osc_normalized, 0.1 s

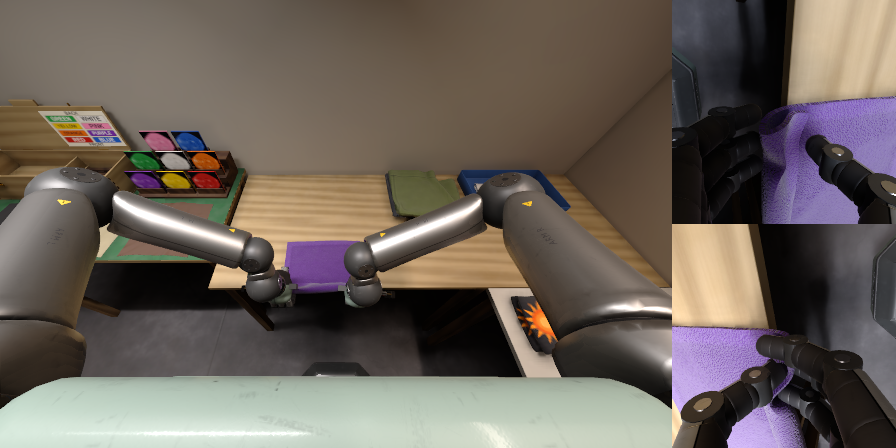R 400 -62 793, 34 0 -94, -94 7 -34, 0, tips 0 -7 143, 23 -10 140, 0 12 149, -23 0 145. L 409 160 793, 34 0 -94, 94 -1 34, 34, tips 0 26 145, 23 -26 147, 0 -25 146, -23 -24 147. Base. Head 0 52. Camera 130 1 1489, 61 0 -79, 0 -100 0

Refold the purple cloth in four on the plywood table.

[0.000, 0.000, 0.000, 0.000, 0.000, 0.000, 1.00, 0.000, 0.000, 0.000, 0.000, 0.000, 0.000, 0.000, 0.000, 0.000, 0.000, 0.000, 0.000, 0.000, 0.000, 0.000, 0.000, 0.000, 0.000, 0.27, 0.000, -0.008, -0.003, 0.000, 0.000, 0.000, 0.000, 0.000, 0.000, 0.000, 0.000, 0.000, 0.000, 0.000, 0.000, 0.000, 0.000]
